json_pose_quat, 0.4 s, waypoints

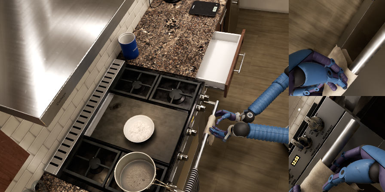R 890 -224 724, 94 28 20, 28 -96 0, 25, tips 15 22 145, 23 62 142, 6 62 142, -10 63 138. L 960 -157 781, 48 -83 -29, 21 -21 96, 0, tips 15 -38 143, 23 -47 142, 6 -48 142, -10 -46 138. Camera 1418 565 2310, -9 -61 -79, -92 36 -17
{"right": {"position": [0.890, -0.224, 0.724], "rotation": [0.111, -0.626, -0.091, -0.767], "gripper": 0.025, "thumb": [0.015, 0.022, 0.145], "index": [0.023, 0.062, 0.142], "middle": [0.006, 0.062, 0.142], "ring": [-0.010, 0.063, 0.138]}, "left": {"position": [0.960, -0.157, 0.781], "rotation": [0.582, 0.765, 0.241, 0.133], "gripper": 0.000, "thumb": [0.015, -0.038, 0.143], "index": [0.023, -0.047, 0.142], "middle": [0.006, -0.048, 0.142], "ring": [-0.010, -0.046, 0.138]}}

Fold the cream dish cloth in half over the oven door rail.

{"right": {"position": [0.893, -0.221, 0.723], "rotation": [0.111, -0.627, -0.091, -0.766], "thumb": [0.015, 0.023, 0.145], "index": [0.023, 0.061, 0.142], "middle": [0.006, 0.061, 0.142]}, "left": {"position": [0.961, -0.157, 0.779], "thumb": [0.017, -0.056, 0.140], "index": [0.021, -0.038, 0.139], "middle": [0.006, -0.043, 0.140], "ring": [-0.010, -0.042, 0.138]}}
